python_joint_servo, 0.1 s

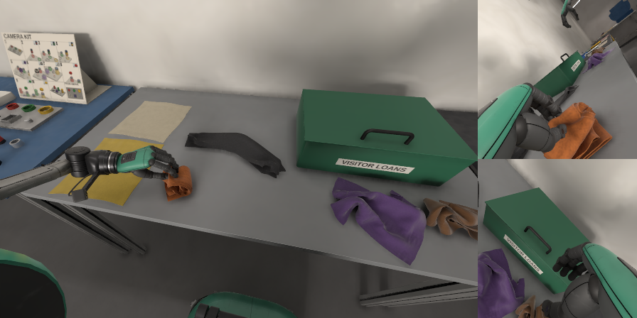R joints 82 99 -51 120 96 -72 12, 427 -374 283, 0 0 -100, 98 21 0, 47, tips 15 16 124, 21 78 125, 4 78 125, -13 78 122, -27 80 109. L joints -6 79 -12 97 162 -57 -109, 419 291 49, 22 -58 -79, -27 74 -62, 3, tips 17 -42 123, 21 -60 126, 4 -60 125, -13 -54 122, -27 -56 110. Torso joints 229. Base. Head 12 40. Camera 144 17 478, 65 15 -74, 20 -98 -3
right.servo_j([1.430, 1.730, -0.898, 2.103, 1.684, -1.249, 0.212])
right.gripper.move(0.047)
right.move_thumb(0.015, 0.016, 0.124)
right.move_index(0.021, 0.078, 0.125)
right.move_middle(0.004, 0.078, 0.125)
right.move_ring(-0.013, 0.078, 0.122)
right.move_little(-0.027, 0.080, 0.109)
left.servo_j([-0.105, 1.375, -0.202, 1.687, 2.835, -0.989, -1.911])
left.gripper.move(0.003)
left.move_thumb(0.017, -0.042, 0.123)
left.move_index(0.021, -0.060, 0.126)
left.move_middle(0.004, -0.060, 0.125)
left.move_ring(-0.013, -0.054, 0.122)
left.move_little(-0.027, -0.056, 0.110)
torso.move(0.229)
base.move(0.000, 0.000, 0.000)
head.move(0.201, 0.700)

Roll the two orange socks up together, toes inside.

left.servo_j([-0.118, 1.388, -0.192, 1.687, 2.842, -0.989, -1.914])
left.gripper.move(0.000)
left.move_thumb(0.017, -0.056, 0.117)
left.move_index(0.020, -0.048, 0.122)
left.move_middle(0.004, -0.055, 0.123)
left.move_ring(-0.013, -0.053, 0.122)
